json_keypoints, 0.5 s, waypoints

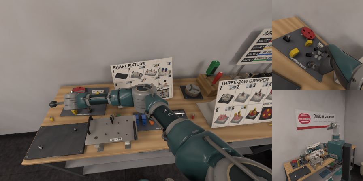R 624 130 83, 6 -1 -100, 98 -17 6, 24, tips 15 27 124, 23 67 125, 7 66 125, -10 40 66, -22 39 60. Base. Head -20 47. Camera 130 -28 665, 64 -23 -73, -34 -94 0
{"arm": {"points": [616.5, 130.7, 203.2, 602.1, 133.5, 82.0, 645.8, 126.2, 84.8], "thumb": [14.8, 27.1, 124.0], "index": [23.4, 66.6, 125.4], "middle": [6.5, 66.5, 125.1], "ring": [-9.9, 39.9, 65.9], "little": [-21.7, 39.4, 59.8]}, "base": [0.0, 0.0, 0.000], "head": [-0.349, 0.820]}

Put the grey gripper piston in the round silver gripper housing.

{"arm": {"points": [617.1, 130.7, 172.4, 602.3, 132.8, 51.3, 646.1, 125.5, 54.0], "thumb": [14.8, 26.9, 124.0], "index": [23.3, 66.7, 125.4], "middle": [6.8, 66.6, 125.3], "ring": [-9.9, 39.9, 66.0], "little": [-21.5, 39.4, 59.9]}}
